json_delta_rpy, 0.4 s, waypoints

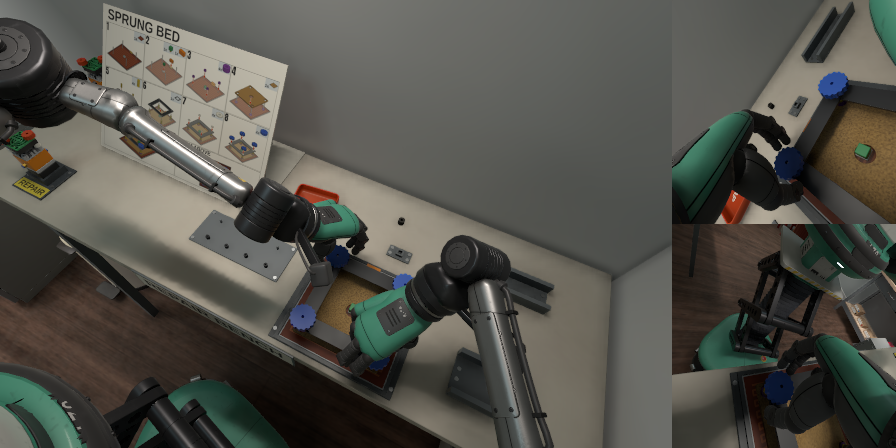R 414 -188 57, 1 0 -100, -90 44 0, 49, tips 15 15 125, 23 79 125, 6 79 125, -10 40 66, -21 39 60. L 505 -34 56, 2 -1 -100, -96 27 -2, 49, tips 15 -15 124, 23 -79 125, 6 -79 125, -10 -40 66, -21 -39 60. Base. Camera 257 -211 603, 45 34 -83, 65 -76 4

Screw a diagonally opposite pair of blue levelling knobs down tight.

{"right": {"position": {"x": 0.4, "y": 0.6, "z": -0.9}, "rotation": {"roll": 0.0, "pitch": 0.0, "yaw": -0.1}, "grip": 0.40, "thumb": {"thumb_x": 0.0, "thumb_y": 5.2, "thumb_z": 0.0}, "index": {"index_x": 0.0, "index_y": -6.0, "index_z": 0.0}, "middle": {"middle_x": 0.0, "middle_y": -6.2, "middle_z": 0.0}, "ring": {"ring_x": 0.0, "ring_y": 0.0, "ring_z": 0.2}, "little": {"little_x": -0.5, "little_y": 0.1, "little_z": -0.6}}, "left": {"position": {"x": 0.5, "y": 0.0, "z": 0.2}, "rotation": {"roll": 0.0, "pitch": 0.1, "yaw": 0.2}, "grip": 0.40, "thumb": {"thumb_x": 0.0, "thumb_y": -5.0, "thumb_z": 0.0}, "index": {"index_x": 0.0, "index_y": 5.0, "index_z": 0.0}, "middle": {"middle_x": 0.0, "middle_y": 5.0, "middle_z": 0.0}, "ring": {"ring_x": 0.0, "ring_y": -0.1, "ring_z": 0.2}, "little": {"little_x": 0.3, "little_y": 0.0, "little_z": 0.0}}, "base": {"forward": -0.2, "left": 0.1, "turn_left": 0.0}}
